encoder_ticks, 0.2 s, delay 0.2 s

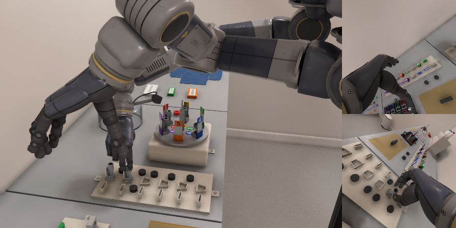R joints 11 76 -104 41 130 -62 -86, 558 -8 76, -1 0 -100, -19 98 0, 23, tips 15 27 124, 24 65 125, 6 66 125, -10 40 66, -22 39 60. L joints -22 91 67 101 -58 -102 -69, 497 344 359, 0 0 -100, -100 0 0, 96, tips 15 12 123, 21 -106 124, 4 -106 125, -13 -107 122, -28 -104 102. Torso joints 697. Base. Camera 302 710 612, 16 -88 -44, -98 -18 1
2168,2909,863,2514,3532,1345,1074,23,15,27,124,24,65,125,6,66,125,-10,40,66,-22,39,60,1800,3080,2808,3195,1389,885,1267,96,15,12,123,21,-106,124,4,-106,125,-13,-107,122,-28,-104,102,697,0,0,2048

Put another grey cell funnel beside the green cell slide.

2161,2893,868,2497,3526,1349,1059,23,15,28,124,24,65,125,6,66,125,-10,40,66,-22,39,59,1800,3080,2808,3195,1389,885,1268,96,15,12,123,21,-106,124,4,-106,125,-13,-107,122,-28,-104,102,697,0,0,2048
